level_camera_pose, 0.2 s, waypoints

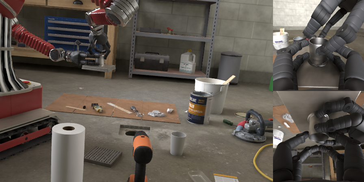R -177 169 1561, 10 80 60, -99 0 17, 42, tips 19 -28 147, 18 30 146, -18 6 140, -18 -6 140. L -186 198 1552, 98 1 -19, -19 0 -98, 45, tips 18 31 147, 18 -30 147, -18 -30 147, -18 31 147. Camera 549, 2 22 98, 100 -9 0
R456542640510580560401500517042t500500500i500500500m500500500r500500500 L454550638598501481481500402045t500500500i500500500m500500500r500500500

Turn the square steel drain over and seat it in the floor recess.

R456542640510580559401500516027t500505498i500492498m500498499r500502500 L454550638598501481481500402026t500470488i500540482m500540482r500459482
